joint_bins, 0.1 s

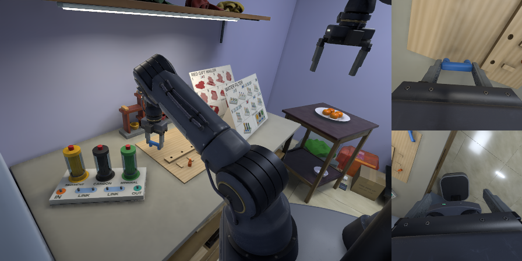R joints -40 26 -10 62 -13 102 30, 441 -64 485, 0 0 -100, 0 -100 0, 110. L joints 45 53 17 62 -35 58 -38, 507 539 64, 0 0 -100, -33 -94 0, 63. Torso joints 574. Base. Camera -250 300 603, 86 6 -50, 12 -99 8

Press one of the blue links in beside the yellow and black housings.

128 128 128 128 128 128 128 255 134 116 129 135 133 131 128 121 128 128 128 128
